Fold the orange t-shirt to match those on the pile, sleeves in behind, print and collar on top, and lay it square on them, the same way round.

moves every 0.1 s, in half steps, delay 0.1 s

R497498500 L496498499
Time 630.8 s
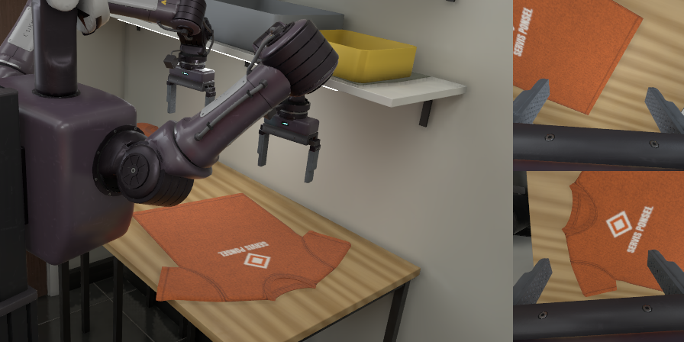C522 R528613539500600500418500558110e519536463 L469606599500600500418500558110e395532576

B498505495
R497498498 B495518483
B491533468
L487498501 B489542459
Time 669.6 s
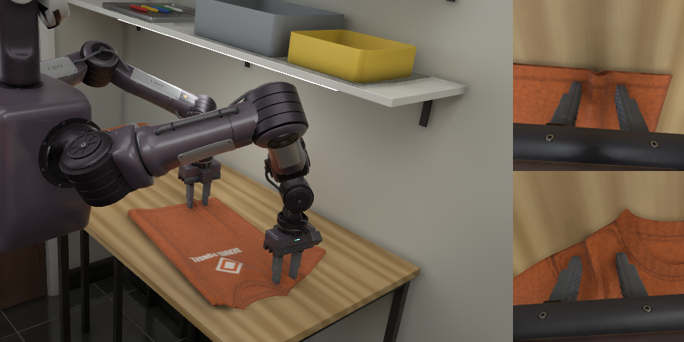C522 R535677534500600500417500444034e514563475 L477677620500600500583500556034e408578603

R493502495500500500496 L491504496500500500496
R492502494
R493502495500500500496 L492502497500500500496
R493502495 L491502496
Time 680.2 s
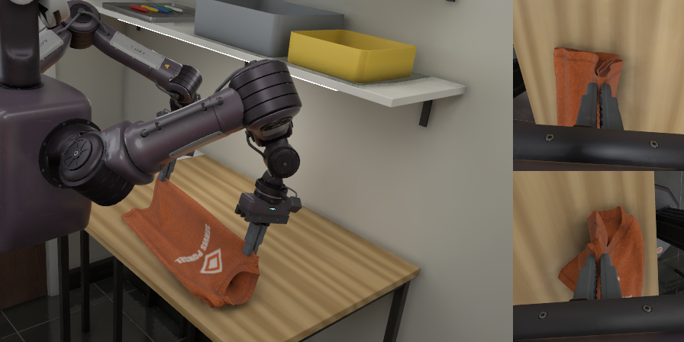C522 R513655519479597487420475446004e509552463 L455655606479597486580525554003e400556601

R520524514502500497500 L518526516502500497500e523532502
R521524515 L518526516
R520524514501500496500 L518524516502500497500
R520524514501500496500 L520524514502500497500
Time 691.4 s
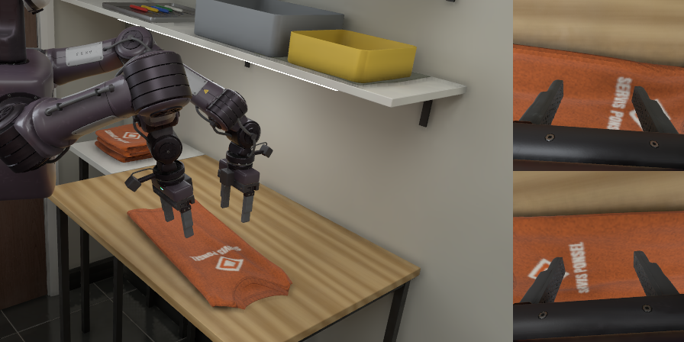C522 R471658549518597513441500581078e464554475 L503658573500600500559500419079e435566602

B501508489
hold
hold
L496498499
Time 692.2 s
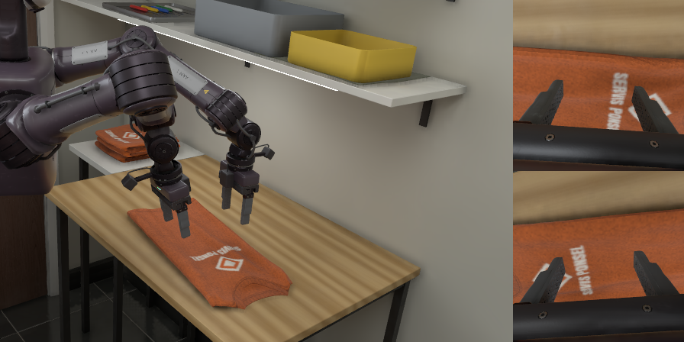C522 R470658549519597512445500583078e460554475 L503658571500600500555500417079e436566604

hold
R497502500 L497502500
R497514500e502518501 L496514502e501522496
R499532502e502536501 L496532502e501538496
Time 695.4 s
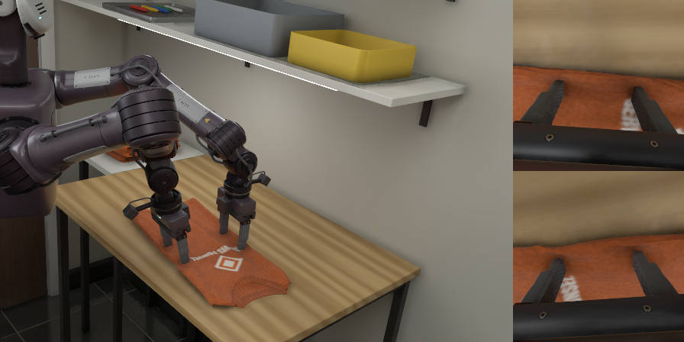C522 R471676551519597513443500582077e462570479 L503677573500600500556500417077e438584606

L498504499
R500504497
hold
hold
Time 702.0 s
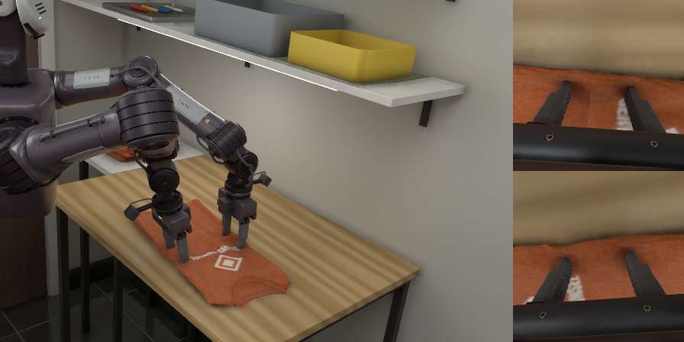C522 R472676550518597513443500582061e462570478 L504677572500600500557500418061e438585605

hold
hold
R498504499498502499497 L497504500500500500497
hold
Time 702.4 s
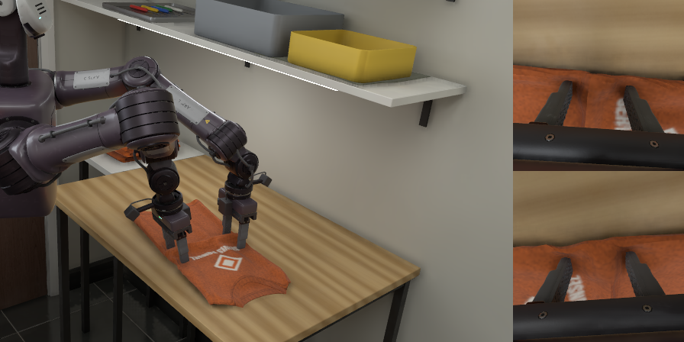C522 R472676550519597513443500582058e462570478 L504677572500600500557500418056e438585605

R498504499500500500497
L498504499
hold
hold
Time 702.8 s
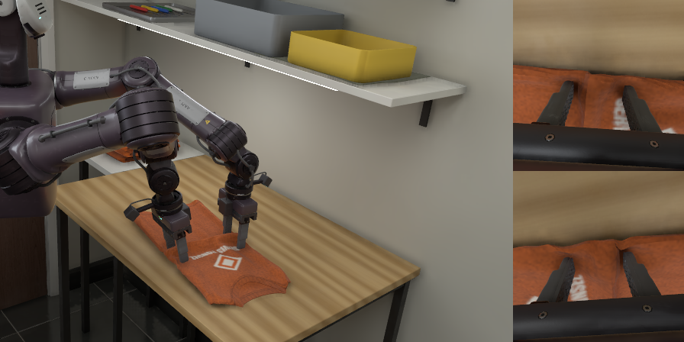C522 R472676550519597513443500582055e462570478 L504677572500600500557500418056e438585604

R498504499500500500497 L497504500500500500497
R500504497500500500508
hold
hold
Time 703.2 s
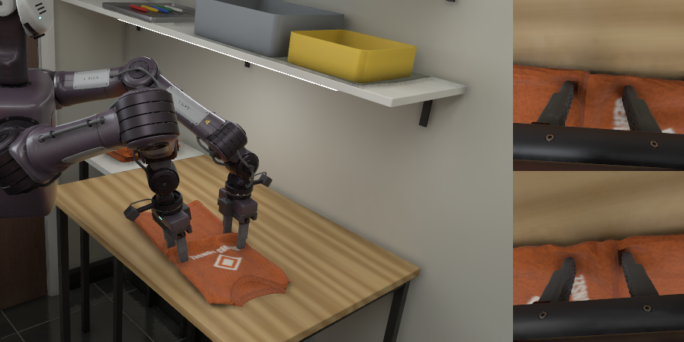C522 R472676549519597513443500582052e462570477 L504677572500600500557500418056e438585604

hold
hold
R498504499499500502497 L497504500500500500497
R500504497 L498504499
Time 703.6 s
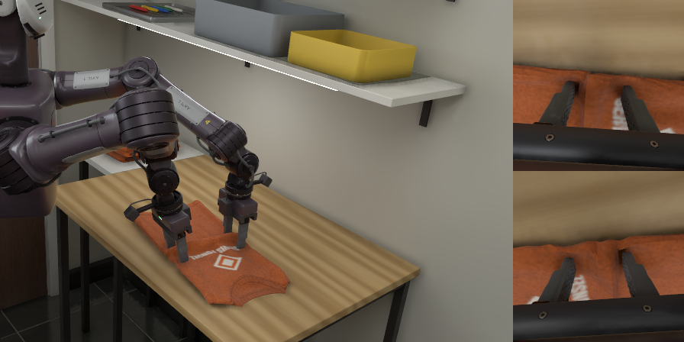C522 R472676549519597513443500582053e462570477 L504677572500600500557500418050e438585604

hold
hold
hold
hold
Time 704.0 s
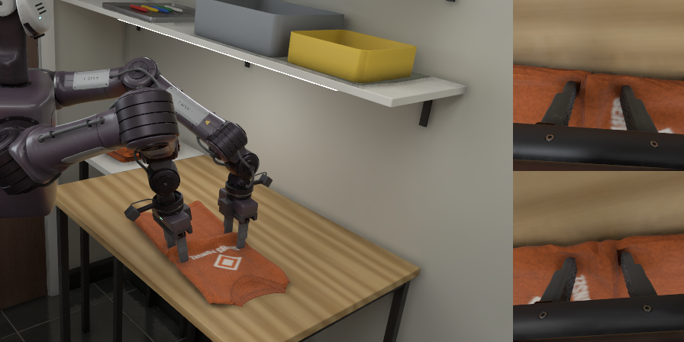C522 R472676549518597513443500582050e462570477 L505677572500600500557500418050e438585603

R498504499500500500497 L497504500498500499497
R498504499500500500497 L498504499
R498504499500500500497
hold
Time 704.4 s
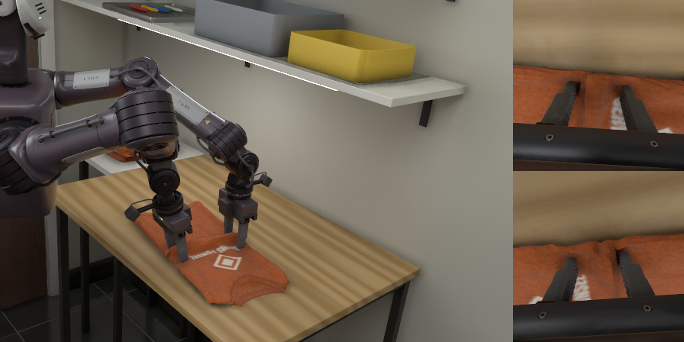C522 R472676549519597513443500582047e462570477 L505677571501600500557500418047e438585604

L497504500500500500497
R498504499498502499496
R498504499498502499490
R498504499499500502503
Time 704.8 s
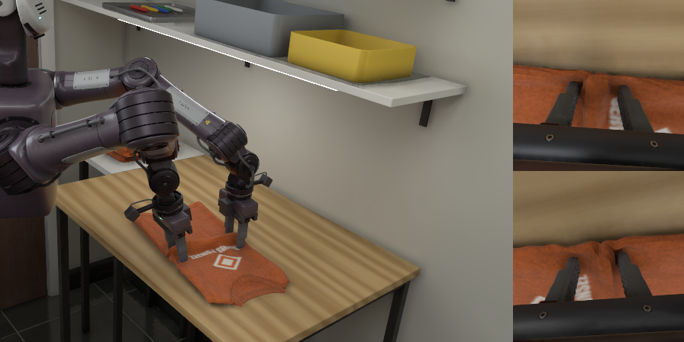C522 R472676549519597513444500583037e462570477 L505677571501600500557500418044e438585604

Re505512496
R498504499500500500500
L497504500499500502503
hold
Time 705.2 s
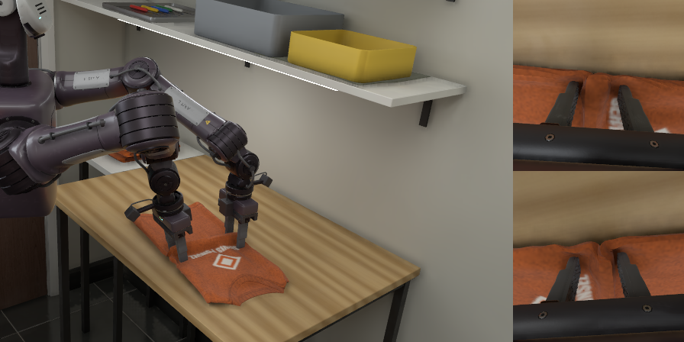C522 R472676549519597513443500582046e462571476 L505677571501600500557500418044e438585604

hold
hold
R500504500500500500497 L497504500500502500497
hold
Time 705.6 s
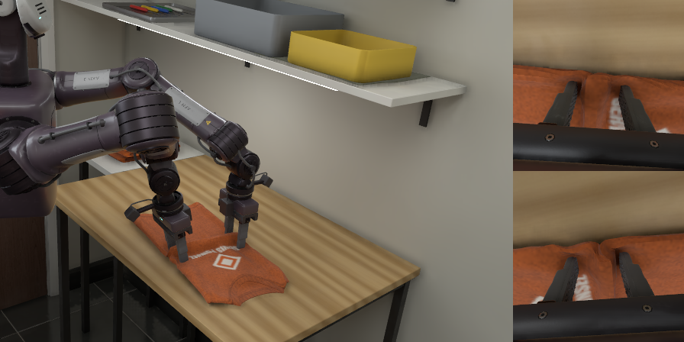C522 R472676549519597513443500582046e462571476 L505677571500600500557500418047e438586603

L497504500
hold
L497504500500500500505
hold
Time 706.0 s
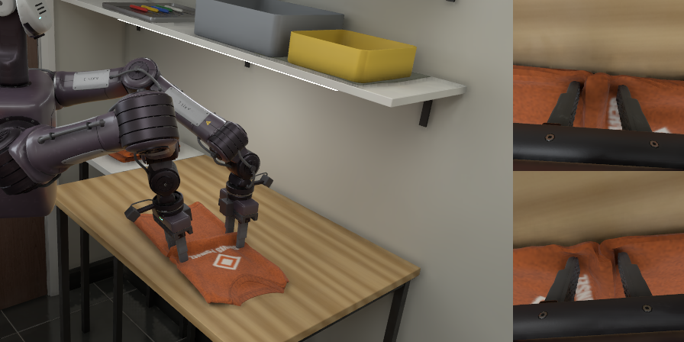C522 R472676549519597513443500582043e462571476 L505677571500600500557500417042e438586603

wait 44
R498504499500500500496 L497504500500500500497
L498504499
hold
hold
hold
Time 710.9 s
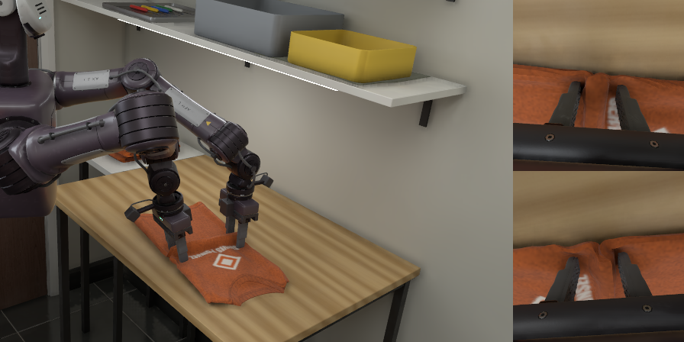C522 R472676549519597513443500582040e462571476 L505677571500600500557500418040e438586602

R500504500
R500504500500500500496 L496504499500500500496
R500504497
L498504499
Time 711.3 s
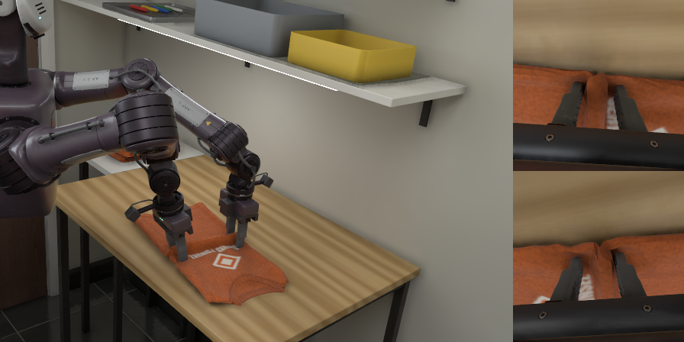C522 R472676549519597513443500582036e462571476 L505677571500600500557500418036e438586602

hold
hold
R498504499499500502497 L496506499498500499497
hold
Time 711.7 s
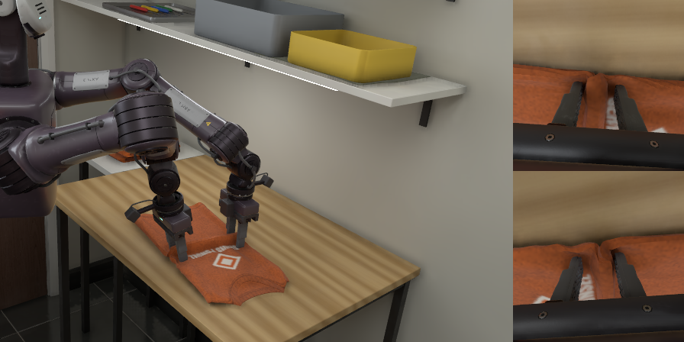C522 R472676548519597513443500582033e462571475 L505677571500600500557500418033e438586602

R500504500498500499497 L497504500500500500497
R500504497
hold
hold
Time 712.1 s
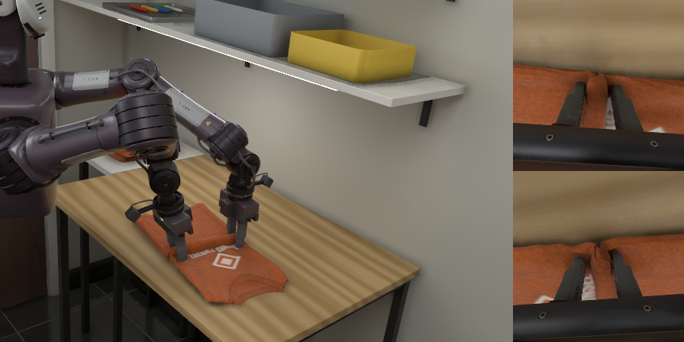C522 R473676548519597513443500582030e462571476 L505677571500600500557500418030e438586602

R498504499500502500497 L496504499500500500497
R498504499500502500509 L497504498500500500496
R498504499
hold
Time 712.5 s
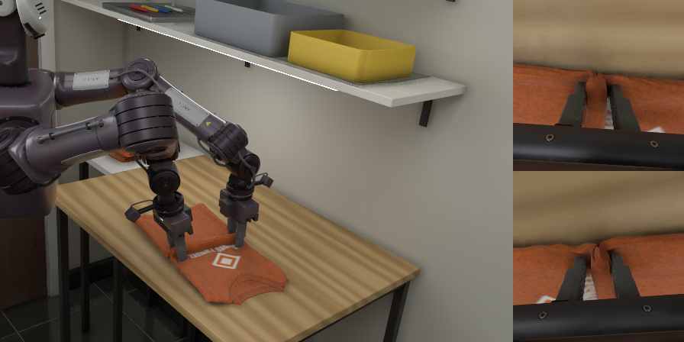C522 R473676548519597513444500583028e462571475 L505677570500600500557500418026e438586602

R498504499499500502497 L497504500499502502497
R500504497
L498504499500500500500
hold
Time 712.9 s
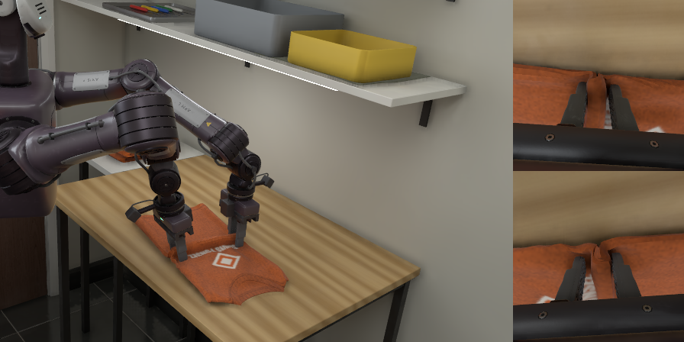C522 R473676548518597513443500582029e462571475 L505677570500600500557500418024e438586601

hold
hold
hold
hold
hold
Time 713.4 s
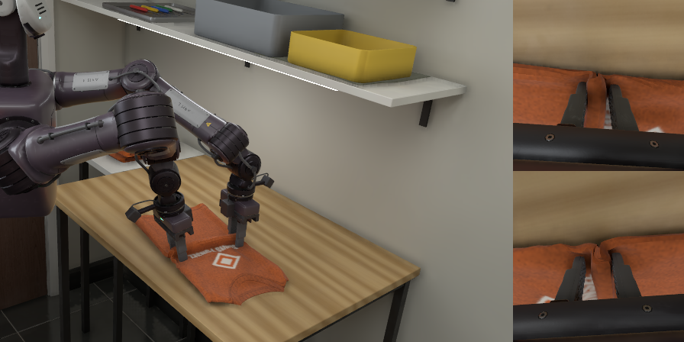C522 R473676548518597513443500582026e462571475 L505677570500600500557500418024e438586601

hold
R498504499500500500496 L497504500498500499497
L498504499498500499508
R501504498
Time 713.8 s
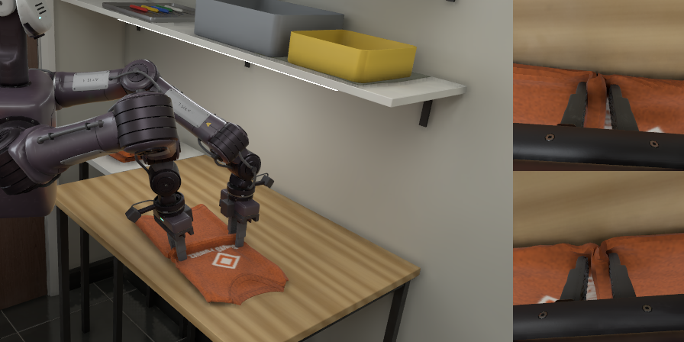C522 R473676548519597513443500582022e462571475 L505677570500600500557500418024e438586602

hold
hold
R498504499
R498504499498500499496 L496504499500500500496
L497504498
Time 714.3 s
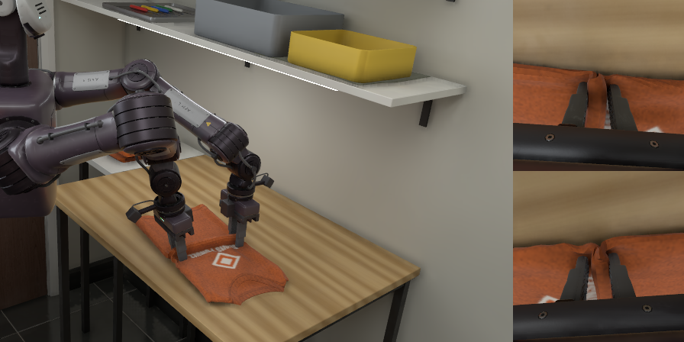C522 R473676548519597513443500582022e461571475 L506677570500600500557500418022e438586601

R500504497
hold
hold
hold
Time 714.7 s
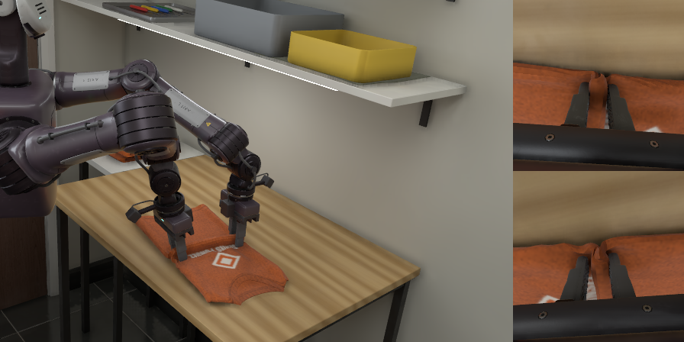C522 R473676548519597513443500582022e461571475 L506677570501600500557500418019e438586601

hold
hold
R498504499500500500496 L497506500500502500496
L498506499
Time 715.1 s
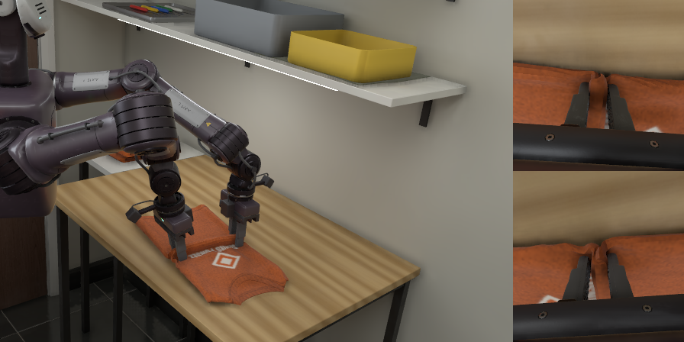C522 R473676547519597513443500582016e461571475 L506677570501600500557500418019e438586601

R500506497
hold
hold
R498504499499500502492 L496504499499500502492
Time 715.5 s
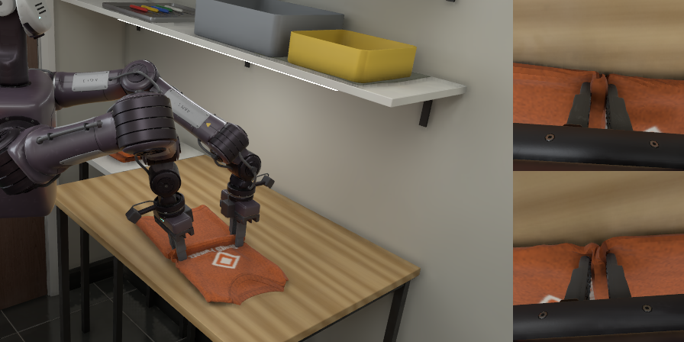C522 R473676547519597513443500582016e461571474 L506677570501600500557500418016e438586601

R500504497 L497504498
hold
hold
R498506499500500500495
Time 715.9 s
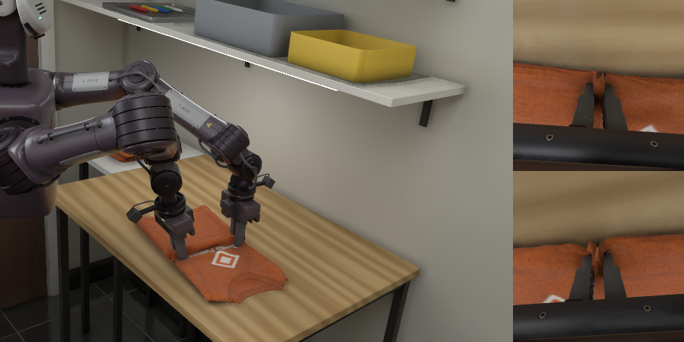C522 R473676547519597513443500582010e461571474 L506677569500600500557500418009e438587600

R498506499500500500495
L498506499
hold
hold
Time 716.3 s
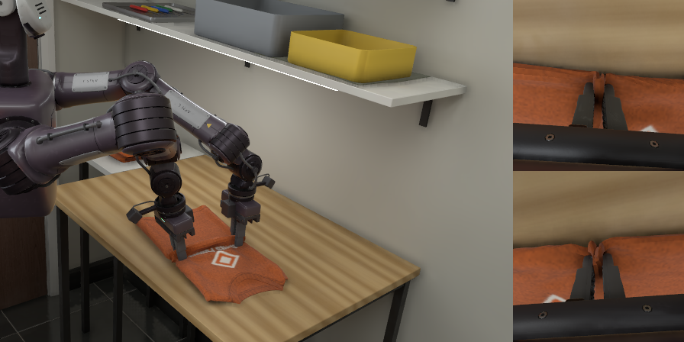C522 R474676547519597513443500582009e461571474 L506677569500600500557500418009e438587600

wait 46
R498506499 L497504498
R500506497
L500506497
R500504497
hold
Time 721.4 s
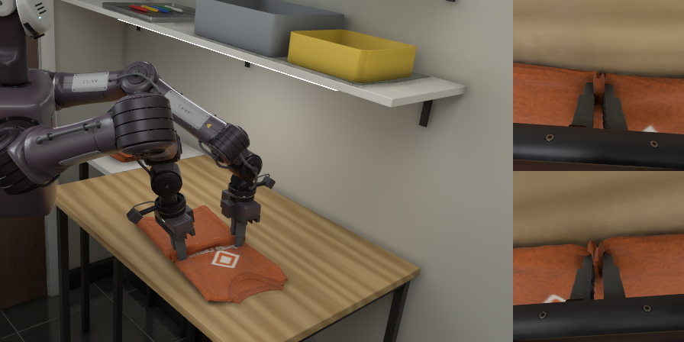C522 R474676547519597513443500582009e461571473 L506677569500600500557500418009e438587599

R500506497
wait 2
R500502497 L497502498
R499498494496502499500 L498498496498500499500
R500492493 L499492494497500498500
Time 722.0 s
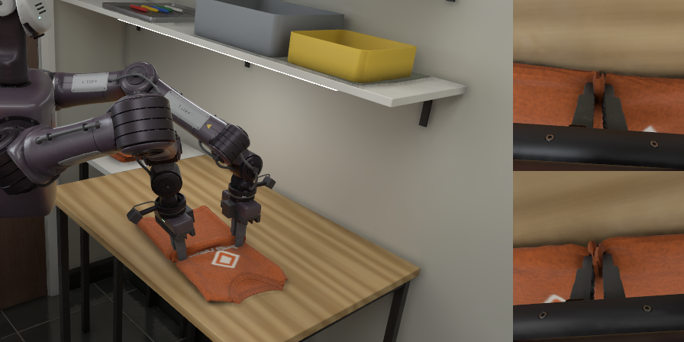C522 R474676546519597513443500582009e461571474 L506677569500600500557500418009e438587599

R500486493495500497500 L499484494495500497500
R499478492493500495500 L499476492495500497500
R499474492493500495500 L499472492495500497500
R501472488493500495500 L500470490493500495500
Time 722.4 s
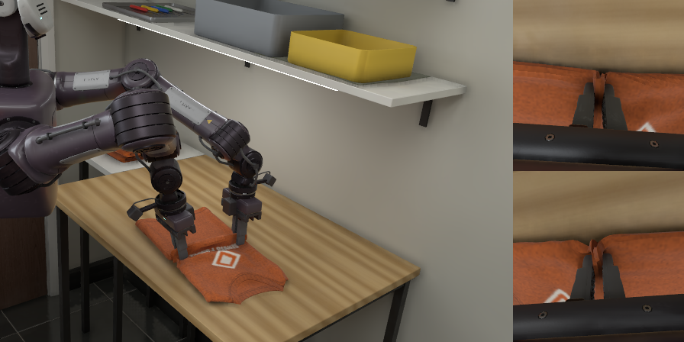C522 R474673545520597510444504582008e460569474 L507674567502600497557497418008e438585601

R501470488493500495500 L501470488493500495500
R501468488493500495500 L501468488493500495500
R504468488493500495500 L501468488492500494500
R502470487493500495500 L501468488493500495500
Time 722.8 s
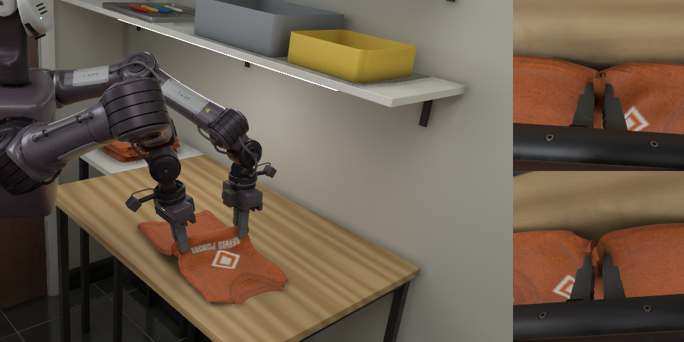C522 R475667542524597505444509582008e457565473 L508667564505600493557491418008e437581604

R501472488493500495500 L501470488493500495500
R500472486493500495500 L499470487493500495500
R499470487493500495500 L499472487493500495500
R500470486493500495500 L500470486493500495500
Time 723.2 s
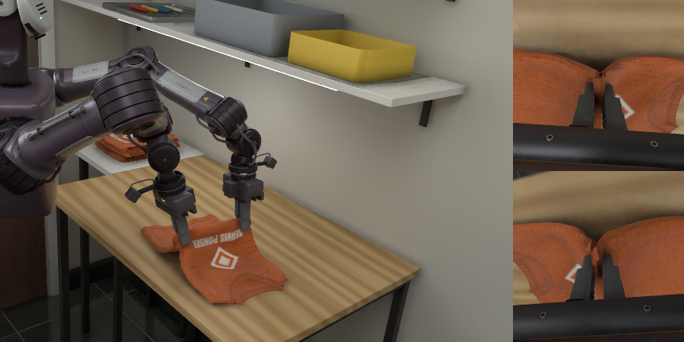C522 R476660538527596501444515581008e453560472 L509660561509599487556484419008e436578607

R500468486493500495500 L499468484493500495500
R500468483492500497500e489492492 L500466483493500495500
R498468482492500497500 L498466482493500495500
R498466482492502494500 L500468480493500495500
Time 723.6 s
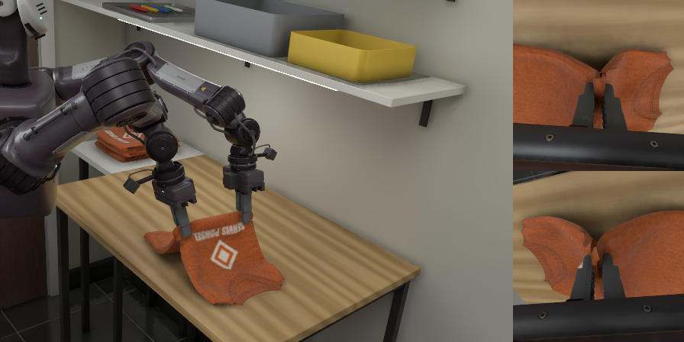C522 R476654535529595497444520581008e451558470 L509654558512598483556479419008e435576608

R500466480492502494500 L500466480493500495500
R500466483493500495500 L498466482492500497500
R500466483493500495500 L498468482492500497500
R500468483493500495500 L500468483493500495500
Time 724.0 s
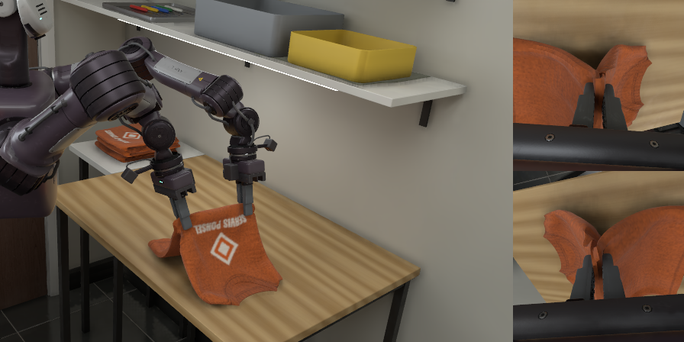C522 R477647531533594492445526580008e446555469 L510647553515596478555474421008e434573608

R500468483493500495500 L499468484496500495500
R500470483493500495500 L498470486495500497500
R499472484495500497500e473480496 L498472486495500497500
R500472486495500497500e472478497 L500472490495500497500
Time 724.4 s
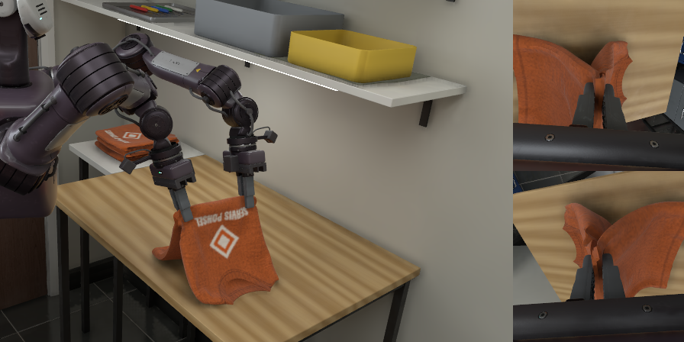C522 R477640527536593487446531578008e442552467 L510640549517595474554469422008e433571608

R500470486493498495500 L498470489493500495500
R502472487493498495500 L498470489495498494500
R502472487495498497500e478488497 L499472492496498495500
R502470484495498497500e468482497 L498472489495498497500
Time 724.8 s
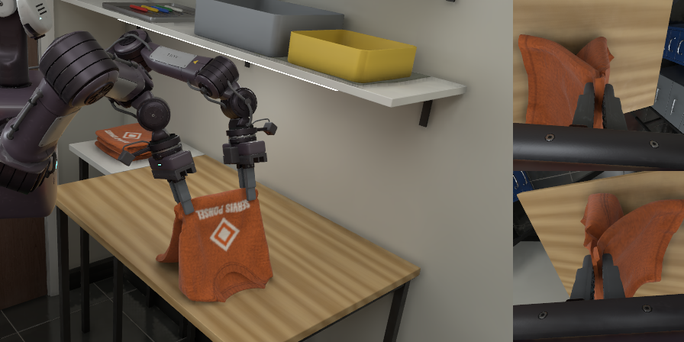C522 R478634523538591484446536577008e437549465 L510634546521593471553464423008e432569609

R502470484495498494500e472484495 L498470489495496497500
R502470484495496494500e479490495 L498470489495496497500
R503470485495496497500e475488497 L497472490495496497500
R502472487495496497500e468484500 L499474492495496497500
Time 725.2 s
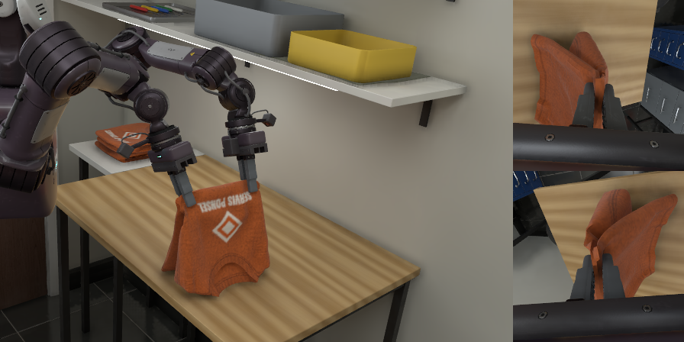C522 R479627519542589482446540574008e428545463 L511627543524592468554460426008e431567609

R501474488495496497500e474488499 L499474492495496497500
R501474488495496497500 L499474492495496497500
R503476490495496497500 L497476493495496497500
R503478490495496497500 L497478493495496497500
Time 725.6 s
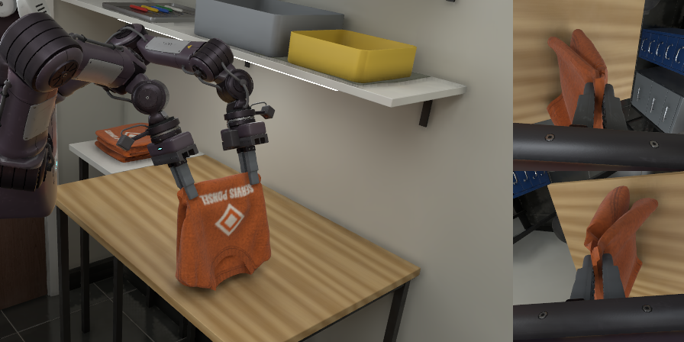C522 R480621516545587481444544571008e423543462 L511622541528590466556456430008e430566610

R501480491495496497500 L498480496497496498500
R499484492 L498482496497496498500
R499486494497498498500e486492500 L498486496
R500490497e482488504 L497492498498498499500
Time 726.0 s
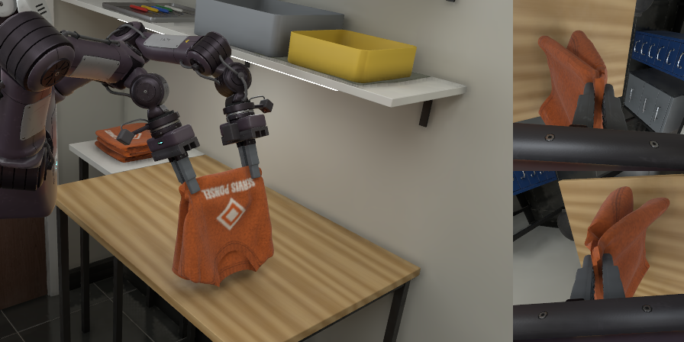C522 R481618514546586480443546568008e421543461 L511618540530589464557453432008e429565610

R498494499498498499500e485492507 L497494500
R497496500e493496503 L496496502
Re500498503
hold
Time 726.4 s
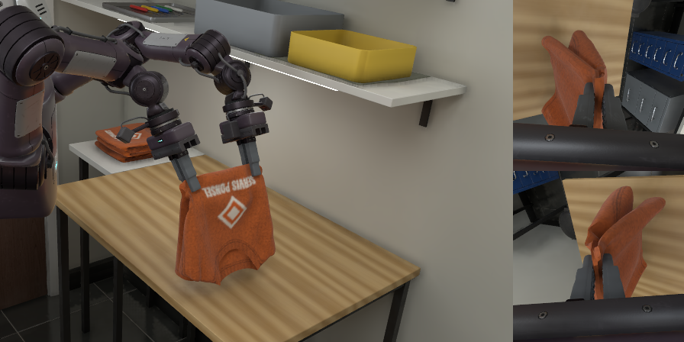C522 R481617513547586480443547567008e418541462 L511617539531588464557453433008e429565610

hold
hold
hold
hold
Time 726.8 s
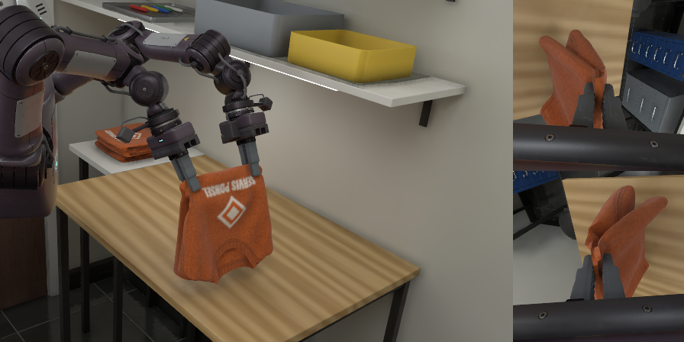C522 R481617513547586480443547567008e418542462 L511617539531588464557453433008e429565610

hold
hold
hold
hold
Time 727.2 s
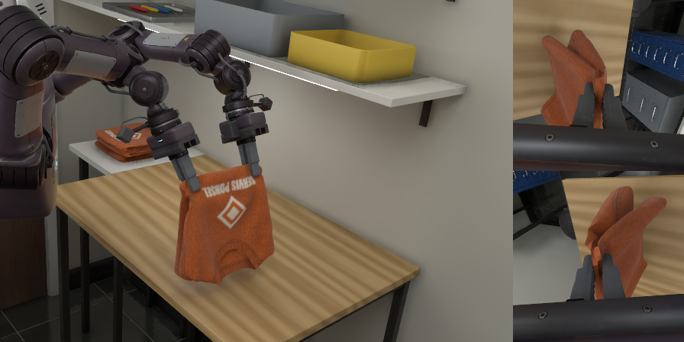C522 R481617513547586480443547567008e418542462 L511617539531588464557453433008e429565610

hold
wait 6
R499498502 L498498503
R500498503498498499500 L499498504498498499500
R504498505497496498500 L501498508497496498500
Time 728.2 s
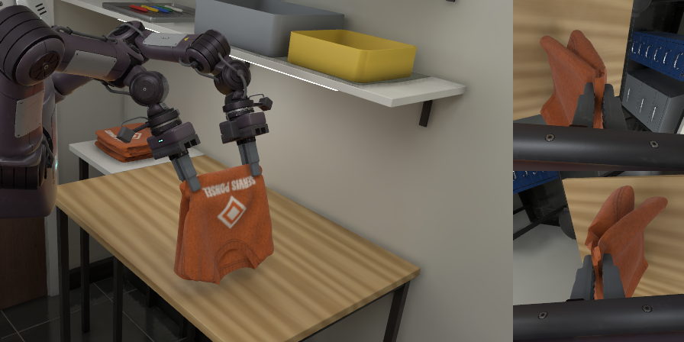C522 R481617513547586480443547567008e418541462 L511617539531588464558453433008e429565610

R505496506495494497500 L501496513495496497500
R509496509495494497500 L503496517496494495500
R510496510495492494500 L503496517496492495500
R513496509493490493500 L504496518495492494500
